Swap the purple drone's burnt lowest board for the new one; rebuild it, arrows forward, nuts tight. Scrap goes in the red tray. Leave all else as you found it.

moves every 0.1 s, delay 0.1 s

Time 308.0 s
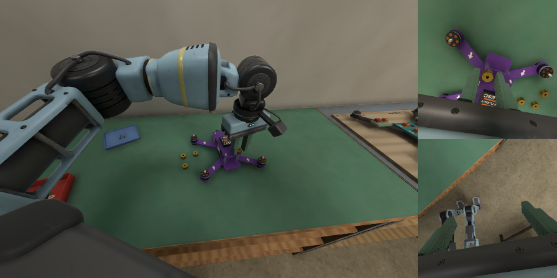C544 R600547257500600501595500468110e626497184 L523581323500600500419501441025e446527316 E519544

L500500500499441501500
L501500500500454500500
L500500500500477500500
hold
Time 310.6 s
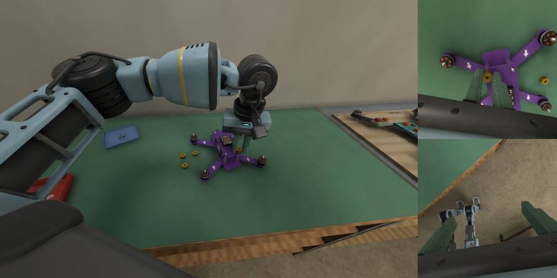C544 R600547257500600501595500468110e626497184 L523580322500600500403500523017e446528316 E519544

L500503500500521499500
L500503500500515499500
L500503500500511500500
L500503500500509500500
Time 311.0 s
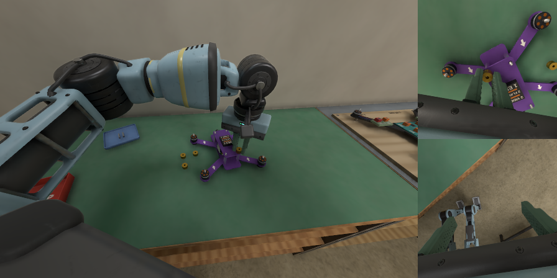C544 R600547257500600501595500468110e626497184 L523580322500600500411500545016e446529316 E519544

L500503500500509500500
L500503500500509500500
L500503500500512499500
L500503500500519499500
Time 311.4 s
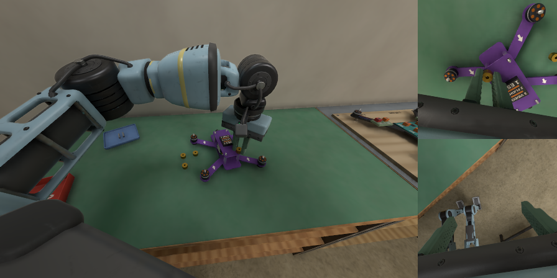C544 R600547257500600501595500468110e626497184 L523580322500600500418500558016e446530316 E519544

L500503500500525500500
L500503500500526500500
L500503500500526499500
L500503500500526499500
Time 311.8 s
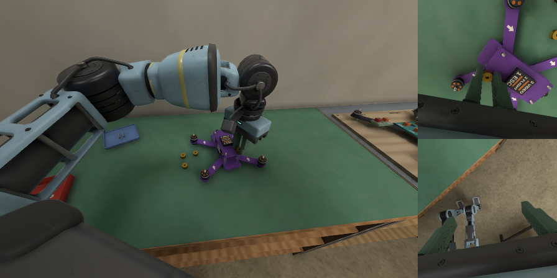C544 R600547257500600501595500468110e626497184 L523580322500600500445500583016e446531316 E519544

L500503500500526500500
L500503500500526500500
L500503500500522500500
L500503500500516500500
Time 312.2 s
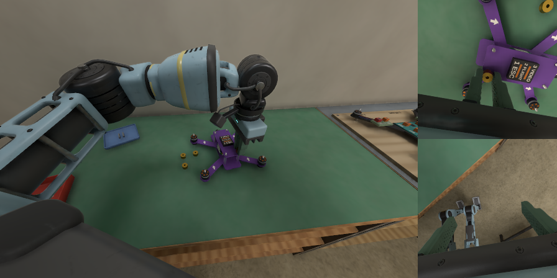C544 R600547257500600501595500468110e626497184 L523580322500600500478500598016e446532316 E519544

L500503500500511500500e501500500
L501503500500509500500
L501503500500509500500
L500503500500509500500
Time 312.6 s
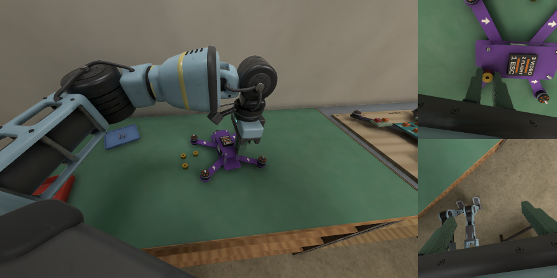C544 R600547257500600501595500468110e626497184 L523581323500600500493500600016e447532316 E519544

L500503500500512500500
L500503500500519500500
L501503500500521500500
L501503500500516500500
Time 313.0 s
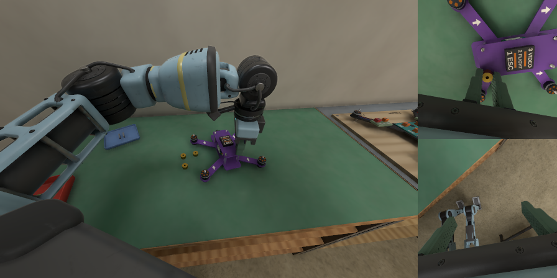C544 R600547257500600501595500468110e626497184 L523581323500600500517500599016e447533317 E519544

L501503500500510500500
L500503500500509500500
L500503500500509500500
L500503500500509500500
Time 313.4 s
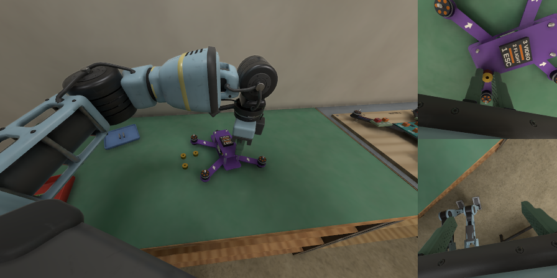C544 R600547257500600501595500468110e626497184 L523581323500600500530500595016e447533317 E519544

L500503500500512499500
L501503500500519499500
L500503500500521500500
L500503500500515500500
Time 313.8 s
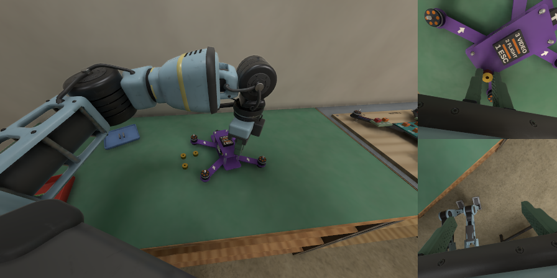C544 R600547257500600501595500468110e626497184 L523581323500600500552500585016e447534317 E519544

L500503500500510500500
L500503500500509500500
L500503500500509500500
L500503500500509500500e501499500
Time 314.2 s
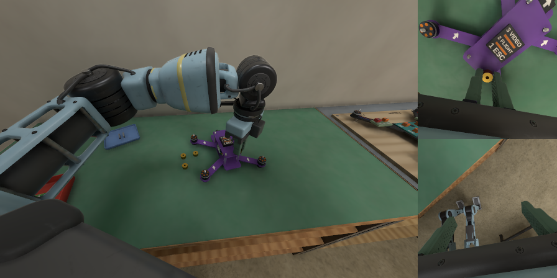C544 R600547257500600501595500468110e626497184 L523581323500600500564500577016e447534317 E519544

L500503500500509500500
L500503500500509500500
L500503500500509500500
L500500500500497500500
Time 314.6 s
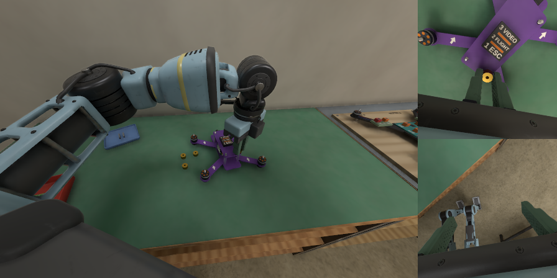C544 R600547257500600501595500468110e626497184 L523580323500600500573500568016e447534317 E519544

hold
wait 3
L500502500
L500503500500502500500
L500503500500514500500
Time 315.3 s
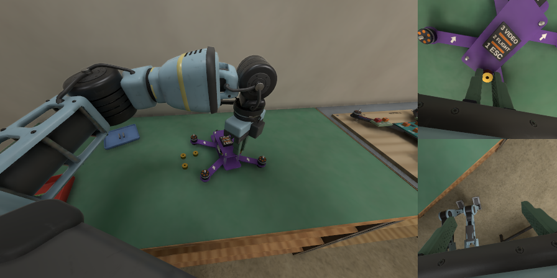C544 R600547257500600501595500468110e626497184 L523580323500600500569500572016e447534317 E519544

L500503500500525500500
L500503500500520500500
hold
L500503500500502500500
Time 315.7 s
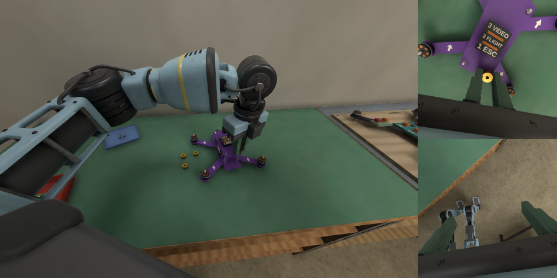C544 R600547257500600501595500468110e626497184 L523581323500600500585500553016e447534317 E519544

hold
L500503500500503500500
L500503500500515500500
L500503500500526500500
